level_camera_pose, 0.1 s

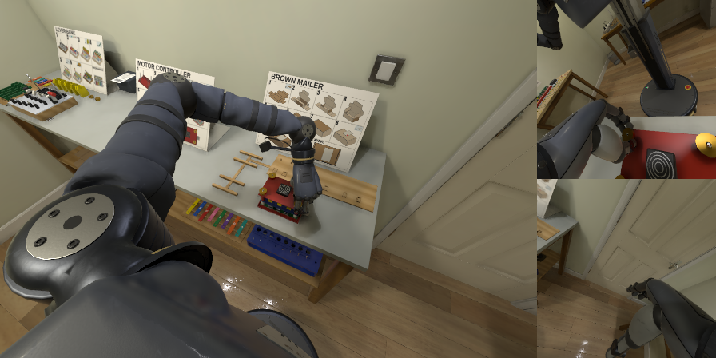R 545 290 -116, 0 100 0, 62 0 78, 96, tips 15 -12 123, 21 106 124, 4 106 125, -13 107 122, -28 104 102. L 89 531 341, 0 100 3, -14 -3 99, 16, tips 15 -32 124, 23 -62 125, 6 -64 125, -10 -43 56, -22 -42 51. Base. Head 38 50. Camera 621, 0 77 64, 100 0 0
R636572221500600500562500578096t500500500i500500500m500500500r500500500l500500500 L522633335500600503486497599016t500500500i500500500m500500500r500500500l500500500 B500500500 E500500

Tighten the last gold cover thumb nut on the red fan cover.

R636573221500600500562500578096 L523632335501600502533497594001t499471487i498513495m500514494l501500500 E499500
